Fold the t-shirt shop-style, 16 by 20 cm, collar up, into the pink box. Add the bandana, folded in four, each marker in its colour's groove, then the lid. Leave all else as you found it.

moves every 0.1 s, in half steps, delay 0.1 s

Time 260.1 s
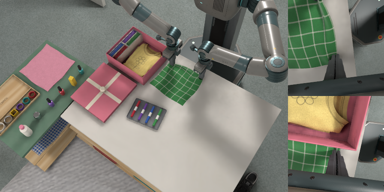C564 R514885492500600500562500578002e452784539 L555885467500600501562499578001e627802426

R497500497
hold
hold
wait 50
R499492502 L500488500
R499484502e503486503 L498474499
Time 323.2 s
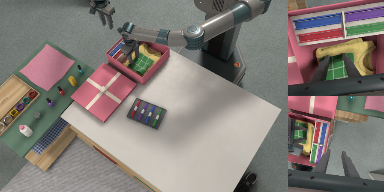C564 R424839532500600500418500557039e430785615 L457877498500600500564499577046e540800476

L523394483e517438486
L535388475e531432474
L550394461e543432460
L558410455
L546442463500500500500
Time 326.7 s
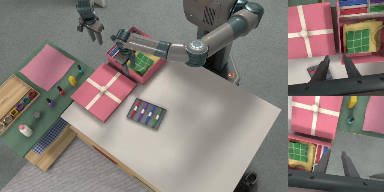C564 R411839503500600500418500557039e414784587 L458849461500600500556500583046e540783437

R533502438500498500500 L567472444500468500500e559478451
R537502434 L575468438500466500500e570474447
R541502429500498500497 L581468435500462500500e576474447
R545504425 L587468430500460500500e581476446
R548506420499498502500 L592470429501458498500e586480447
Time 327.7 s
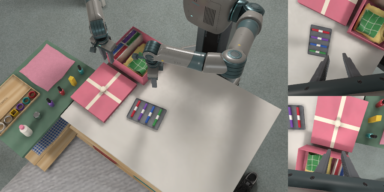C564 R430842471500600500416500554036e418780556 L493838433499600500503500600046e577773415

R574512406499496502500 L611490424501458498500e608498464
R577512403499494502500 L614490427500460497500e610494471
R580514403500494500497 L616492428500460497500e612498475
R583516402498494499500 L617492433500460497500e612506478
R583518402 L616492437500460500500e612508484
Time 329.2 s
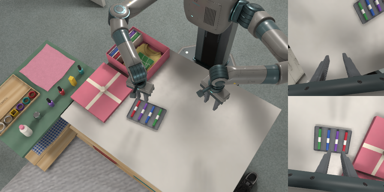C564 R474857418500600501411500545033e451788500 L558836398499600500433499574046e642777411

R527536466497498500497 L537498488500488497500
R522540472497498500500
R517548478
R514554483
R512552486
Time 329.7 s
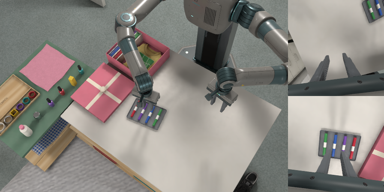C564 R478866412500600500410500544030e457794494 L562836396500600500429500571046e645778411

R511548491e517528483
R505530494
hold
R502504501
hold
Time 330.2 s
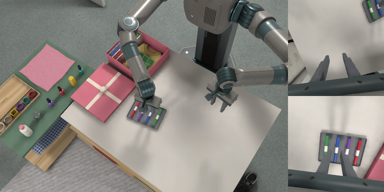C564 R480873410500600500410500544030e459797493 L562836396500600500429500571046e645778411

hold
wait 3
L498498506
hold
hold
hold
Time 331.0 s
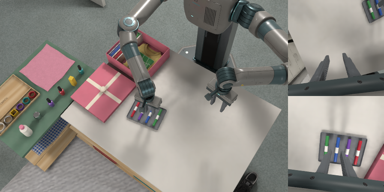C564 R480873410500600500410500544030e459797493 L562836397500600500429500571046e645778411

hold
R500502503
R499508504
R499514504
R497518503
R497520503
R497522503
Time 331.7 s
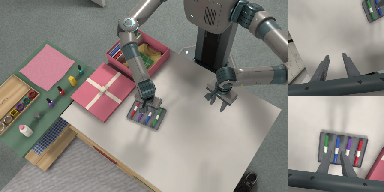C564 R480876410500600500410500544030e459799492 L562836397500600500429500571046e645778411

R499524504
R499526504500500500497
R499524504
R499522504
R499518504
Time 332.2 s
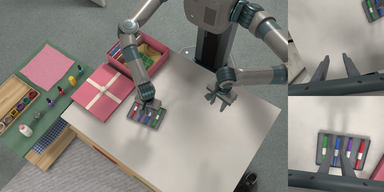C564 R479881410500600500410500544027e458802492 L562836397500600500429500571046e645778411

R499514504
R499508504
hold
hold
hold
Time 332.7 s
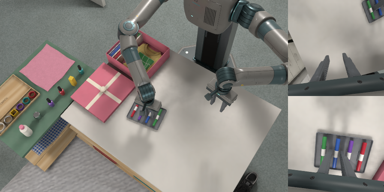C564 R479884410500600500410500544027e458803492 L562836397500600500429500571046e645778411

R500498503500500500491
hold
hold
hold
R500498503500500500490
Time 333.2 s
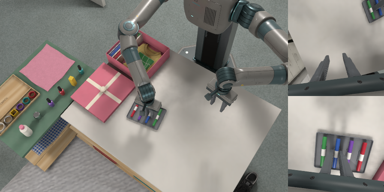C564 R479884410500600500410500544019e458803492 L562836397500600500429500571046e645778411

hold
hold
hold
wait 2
R500498503500500500510
R500498503500500500505
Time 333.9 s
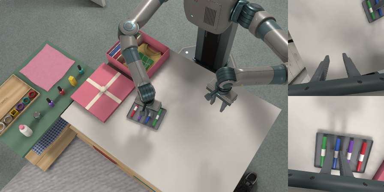C564 R479884410500600501410500544029e458803492 L562836397500600500429500571046e645778411

hold
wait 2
R499494504
hold
hold
R500496503
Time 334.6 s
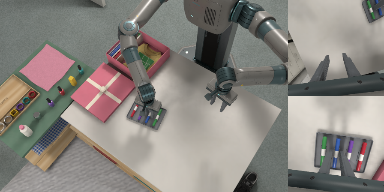C564 R479883410500600501410500544024e458803492 L562836397500600500429500571046e645778411

R500496503498500499494
hold
hold
hold
hold
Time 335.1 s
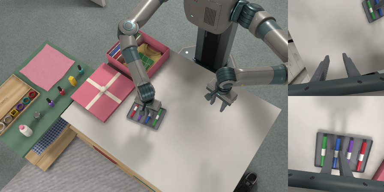C564 R479883410501600500410500544018e458803493 L562836397500600500429500571046e645778411

R500500503
hold
hold
R500500503499500502491
hold
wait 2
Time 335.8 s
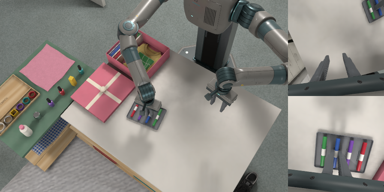C564 R479883410500600500410500544013e458803493 L562836397500600500429500571046e645778411

hold
R499498502500500500496
hold
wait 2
R500482503
R500466503
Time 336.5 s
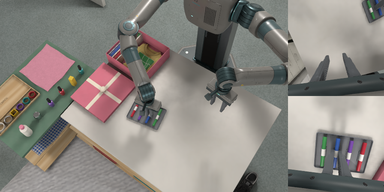C564 R479883410500600500410500544013e458803492 L562836397500600500429500571046e645778411

R499452504
R499444504
R498440509500502500500
R495436514
R489430525500504500500
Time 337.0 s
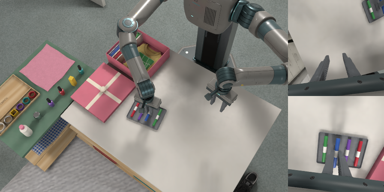C564 R479874411500600500410500544013e457797494 L562836397500600500429500571046e645778411

R481426540501504498500
R474424557501506498500
R468426570501506498500
R463434582500506500500e442450566
R459446589500506500500
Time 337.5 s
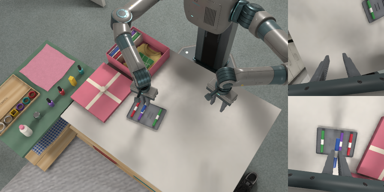C564 R474859420500600500412500547013e447787504 L562836397500600500429500571046e645778411

R459462592501506498500
R459476592501506498500
R460488598503506500500
R459492602503506500500
R461494609503508500500
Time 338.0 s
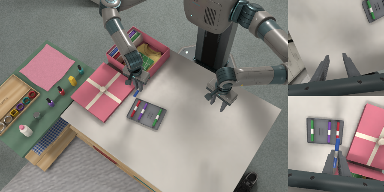C564 R466853439500600499414500551013e434782521 L562836397500600500429500571046e645778411

R459496613501508498500
R460496619501508498500e446496604
R457496622501506498500
R459496623501506498500
R459498623503506500500
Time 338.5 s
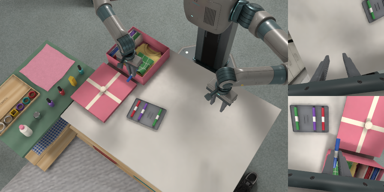C564 R457852462500600499417500556013e422781543 L562836397500600500429500571046e645778411

R458498620503508500500
R458498615503508500500e471506610
R458498609
R459498602500506500500
R460498595500506500500
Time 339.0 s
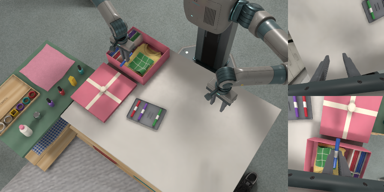C564 R448852486500600500420500559013e415783567 L562836397500600500429500571046e645778411

R461498588500506500500
R461498578503506500500
R464498569503506500500e498512570
R466502558e499510562
R467508550500504500500
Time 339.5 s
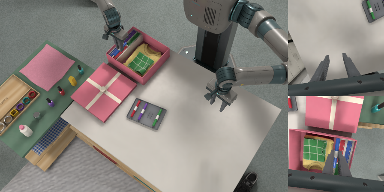C564 R439852502500600500422500563013e414786585 L562836397500600500429500571046e645778411

R472520542
R474534536
R479542530
R482540524
R488528516
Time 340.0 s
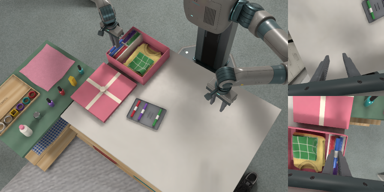C564 R433858510500600500423500564013e413791593 L562836397500600500429500571046e645778411

hold
hold
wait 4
R503500500
hold
hold
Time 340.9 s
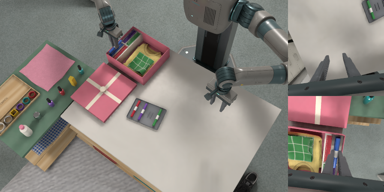C564 R432860511500600500423500564013e413792594 L562836397500600500429500571046e645778411

hold
R502500501
R502504501
R500508503
R500510503
R500512503
